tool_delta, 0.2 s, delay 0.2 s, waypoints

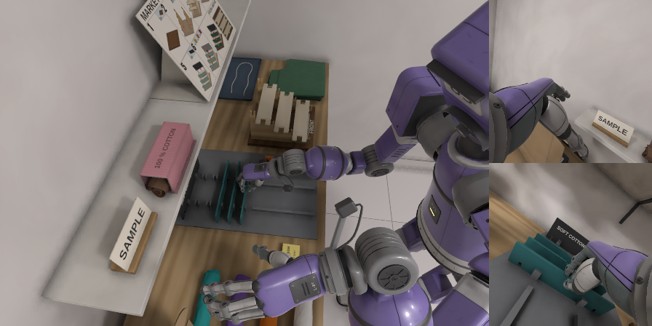R -44 971 675, -32 95 5, -94 -32 13, 1, tips 15 38 124, 24 54 126, 6 54 126, -10 40 63. L -40 508 196, -73 55 41, 63 31 71, 96, tips 15 12 123, 21 -106 124, 4 -106 125, -13 -107 122. Base. Camera 1026, -4 77 63, 100 5 0

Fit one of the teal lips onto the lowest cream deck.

R501503490510500500499t501516494i498491497m499491496r500500497 L500500500500500500500 B500500500
